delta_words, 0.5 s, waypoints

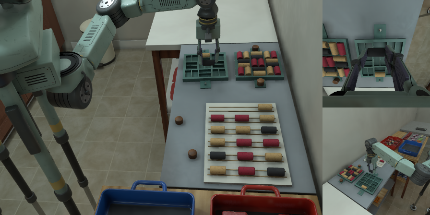R 104 699 1046, 0 100 0, -99 0 10, 44. Base. Camera 795, -7 66 74, 99 11 0

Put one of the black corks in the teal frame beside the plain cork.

R left 4 down 16 away 104 ccw 1 close 4 B500500500
